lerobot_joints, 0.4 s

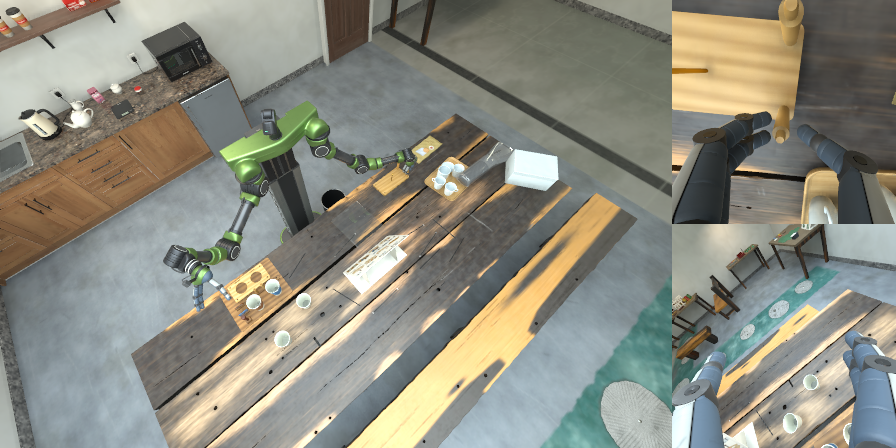R joints 58 72 87 78 -95 107, 578 -655 750, 84 -20 -51, -42 -83 -37, 126, tips 0 -75 146, 12 74 147, -12 74 147. L joints 67 36 56 -17 -58 -151, 316 828 84, -1 -5 -100, -1 100 -5, 28, tips 0 23 145, 12 -22 146, -12 -22 146. Torso joints 655. Base. Camera 1108 -361 1850, -40 24 -89, 62 79 -6
{"right_j1.pos": 58.2, "right_j2.pos": 71.5, "right_j3.pos": 87.0, "right_j4.pos": 78.3, "right_j5.pos": -94.9, "right_j6.pos": 107.0, "right_grip.pos": 100, "right_thumb_x.pos": 0.0, "right_thumb_y.pos": -74.9, "right_thumb_z.pos": 145.6, "right_index_x.pos": 11.5, "right_index_y.pos": 73.7, "right_index_z.pos": 146.7, "right_middle_x.pos": -11.5, "right_middle_y.pos": 73.7, "right_middle_z.pos": 146.7, "left_j1.pos": 66.6, "left_j2.pos": 36.3, "left_j3.pos": 55.6, "left_j4.pos": -17.3, "left_j5.pos": -58.3, "left_j6.pos": -151.2, "left_grip.pos": 22, "left_thumb_x.pos": 0.0, "left_thumb_y.pos": 23.2, "left_thumb_z.pos": 144.9, "left_index_x.pos": 11.5, "left_index_y.pos": -21.9, "left_index_z.pos": 146.4, "left_middle_x.pos": -11.5, "left_middle_y.pos": -21.7, "left_middle_z.pos": 146.3, "t1.pos": 654.8, "forward.pos": 0.0, "left.pos": 0.0, "turn_left.pos": 0.0}

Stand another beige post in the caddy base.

{"right_j1.pos": 58.2, "right_j2.pos": 71.5, "right_j3.pos": 86.9, "right_j4.pos": 78.3, "right_j5.pos": -94.8, "right_j6.pos": 106.9, "right_grip.pos": 100, "right_thumb_x.pos": 0.0, "right_thumb_y.pos": -74.8, "right_thumb_z.pos": 145.6, "right_index_x.pos": 11.5, "right_index_y.pos": 73.6, "right_index_z.pos": 146.8, "right_middle_x.pos": -11.5, "right_middle_y.pos": 73.6, "right_middle_z.pos": 146.8, "left_j1.pos": 64.0, "left_j2.pos": 32.7, "left_j3.pos": 70.7, "left_j4.pos": -19.3, "left_j5.pos": -69.0, "left_j6.pos": -156.0, "left_grip.pos": 22, "left_thumb_x.pos": 0.0, "left_thumb_y.pos": 23.8, "left_thumb_z.pos": 145.1, "left_index_x.pos": 11.5, "left_index_y.pos": -22.7, "left_index_z.pos": 146.6, "left_middle_x.pos": -11.5, "left_middle_y.pos": -21.8, "left_middle_z.pos": 146.3, "t1.pos": 654.7, "forward.pos": 0.1, "left.pos": -0.1, "turn_left.pos": 0.0}
